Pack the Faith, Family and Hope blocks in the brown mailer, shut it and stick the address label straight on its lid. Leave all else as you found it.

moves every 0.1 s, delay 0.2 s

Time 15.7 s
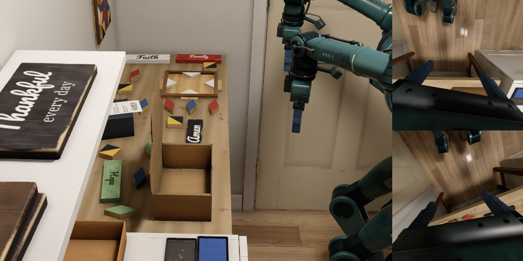C530 R572687677499600500476500403110e610644740 L568690592500600500478500403110e609625530

hold
R507498510500505500500
R517494526500512500500
R524490538500517500500
R526490541500519500500
R525490540500519500500
R525490539501519500500e537498527
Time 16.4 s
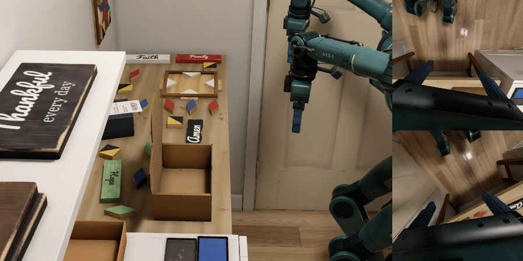C530 R579684688499600500459500409110e617643749 L568690592500600500478500403110e609625530

R526490540501519499500
R526491539500518499500
R525491540500518499500
R525490540501519500500
R519492529501514500500
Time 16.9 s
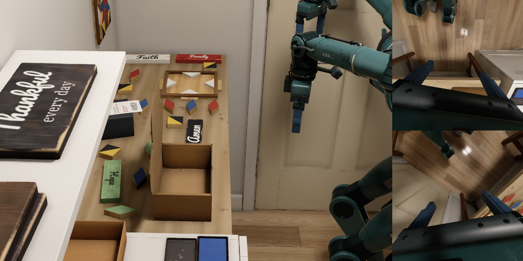C530 R594678712499600500428500431110e641645766 L568690592500600500478500403110e609625529

R509497513500506499500
hold
hold
hold
hold
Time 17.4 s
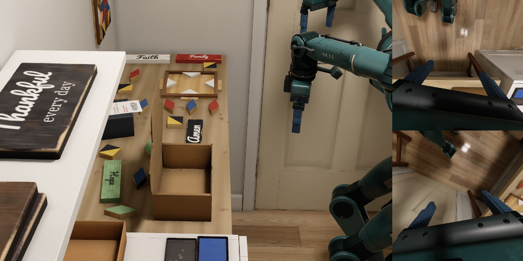C530 R599676720500600500420500441110e649647769 L568691592500600500478500403110e609625530

L498500499501501501500
L496500499501502502500
L494500498502504503500e504501497
L492499497503506505500e507501495
L489499496504507507500e509504492
L487499496504509509500e510506491
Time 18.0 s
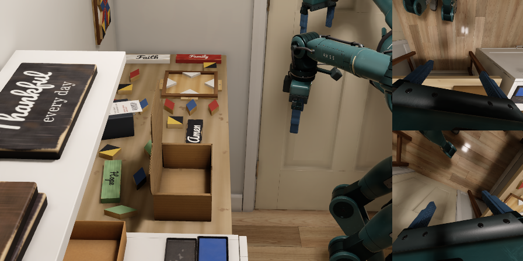C530 R599676720500600501420500441110e648647769 L566690591497600502474501403110e610626529

L484499495504511510500e511507490
L482497495504513512500e512508489
L481496495505514514500e513510488
L480496495504516515500e513512487
L479495496503518517500e513515486
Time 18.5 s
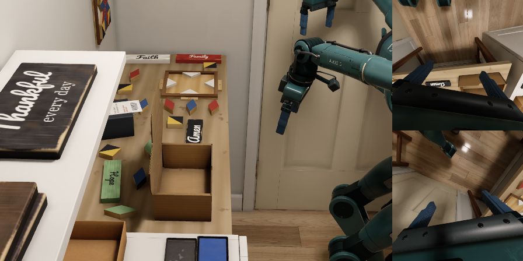C530 R599676720500600500420500441110e648647769 L558689588479597512454502411110e617630522

L478493497502520520500e513517486
L479491499501522522500e513519487
L479490502500523524500e512522487
L479489505499524526500e509526488
L480486508497525528500e507526489
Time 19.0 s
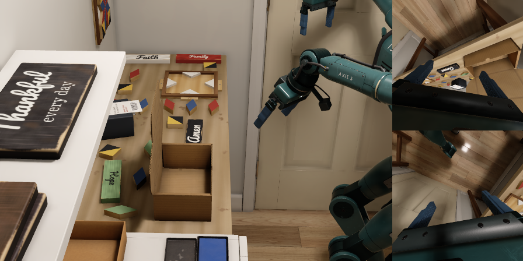C530 R599676720500600501420500441110e648647769 L547686587454584529428483433110e623640515

L478478511496523532500e505525491
L471461511498518539500e503525493
L469443511500514544500e502523494
L476432512501514548500e499523497
L487432514499514548500e497521498
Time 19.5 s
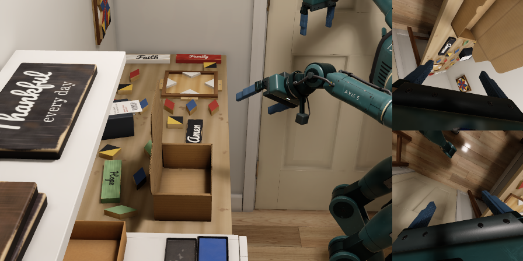C530 R599676720500600501420500441110e648647769 L535675591431555546428441463110e625651512

L498435516497514546500e493521499
L509442518496513544500e491519500
L518449521495514544500
L527456525492515545500
Re500501500 L535464529490515545500e483515506
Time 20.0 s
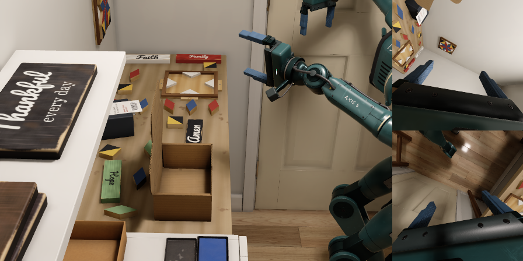C530 R599676720500600501420500441110e648647769 L530641599425492566492403479110e623662511

Re502497500 L543473533488516544500e481509507
L550483535487517545500e479506508
L552497534486518544500e478503509
L552509532484518543500e479501510
L550519530483518542500e479498510
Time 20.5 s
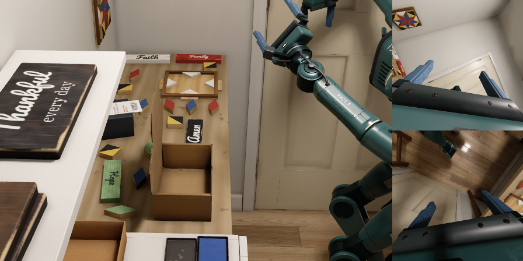C530 R599676720500600501420500441110e649646769 L550624615469462587563423489110e614669514

Re501499500 L547530526481519540500e479494511
L542538520480519539500e480491511
Re500499499 L534544514479519538500e482488511
L526548507478518536500e484484512
L517550500476517533500e486482511
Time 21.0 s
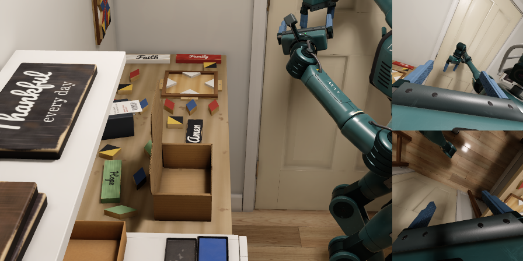C530 R599676720500600501420500441110e649646769 L577638631526497597596488474110e602665520

L509549493475516531500e487483511
L501546487475516529500e489481510
L494541481475514527500e492480509
L488535477475512525500e494479509
L484529474476511522500e495480509
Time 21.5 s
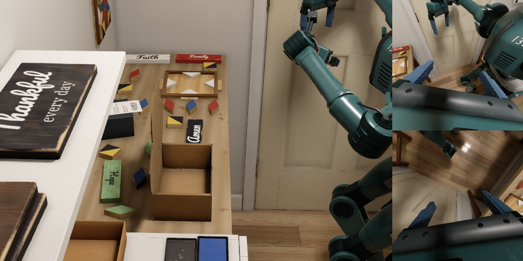C530 R599676720500600501420500441110e649646769 L583664629538557573579521443110e595656526

L482523472477509519500e496481509
L481516472478508517500e498482507
L481511472479506516500e499482507
L482506473480505514500e500484506
L484502475483503512500e501486505
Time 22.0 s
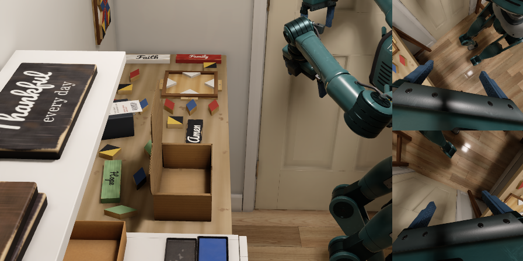C530 R599676720500600501420500441110e649646769 L574677614520592535559517421110e594646530

L485500478485502510500e501488504
L488498481487502508500e501489504
L491497484490501506500e501491504
L493497488492501504500e501494502
L495498492495500503500e500496502
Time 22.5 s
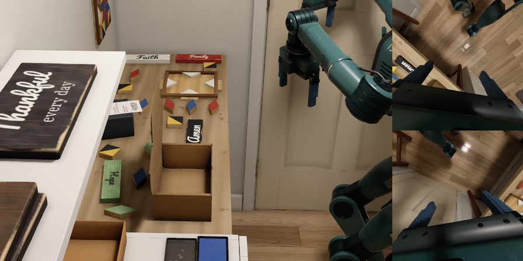C530 R599676720500600501420500441110e649646769 L567677603504600508553505415110e594641531

Le500498501
hold
hold
hold
B505499506
B514497517
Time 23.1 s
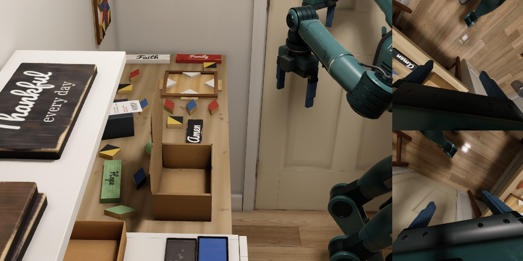C530 R599676720500600501420500441110e649646769 L565676599500600500553500415110e595639532

B525496530
B536494543
B545493554
B552492563
B558492570
